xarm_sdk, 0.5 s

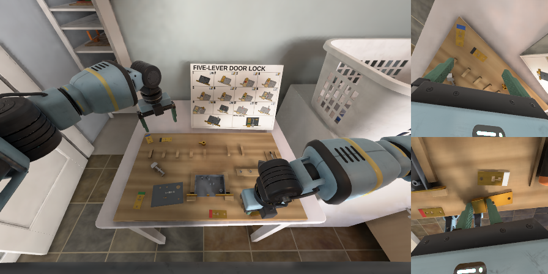R 344 -157 773, 0 0 -100, 12 -99 0, 32. L 654 185 860, 1 0 -100, 49 -87 0, 110. Base. Head 0 48. Camera 204 0 1277, 67 0 -74, 0 -100 0
right.set_servo_cartesian([344.1, -157.2, 773.0, -180.0, 0.3, 6.7])
right.set_gripper_position(246)
left.set_servo_cartesian([654.4, 185.0, 859.9, 179.8, -0.3, 29.7])
left.set_gripper_position(850)
base.move(0.0, 0.0, 0.0)
head.move(-0.1, 48.0)

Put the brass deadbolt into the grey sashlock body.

right.set_servo_cartesian([344.0, -157.2, 772.2, -179.9, 0.2, 6.8])
right.set_gripper_position(114)
left.set_servo_cartesian([654.5, 184.9, 859.8, 179.8, -0.3, 29.7])
base.move(-0.1, -0.1, 0.0)
head.move(0.0, 48.0)
